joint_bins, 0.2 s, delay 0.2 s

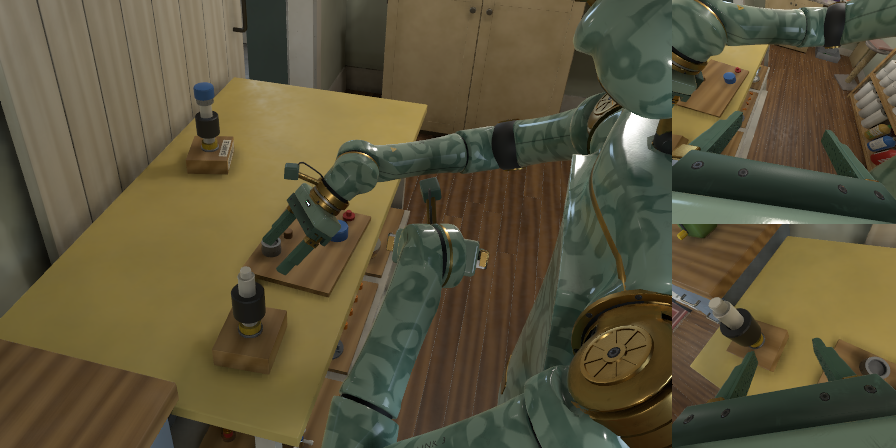R joints 43 45 -50 97 -138 55 -16, 567 -191 138, 54 45 -71, 64 -77 0, 77. L joints 52 13 -72 127 -156 76 -9, 279 -146 260, 5 -81 -58, -100 -7 0, 110. Torso joints 385. Base. Camera 183 651 894, 25 -76 -60, -95 -32 2

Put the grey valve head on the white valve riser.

124 129 135 106 138 115 124 178 128 128 128 128 128 128 128 255 128 128 128 128
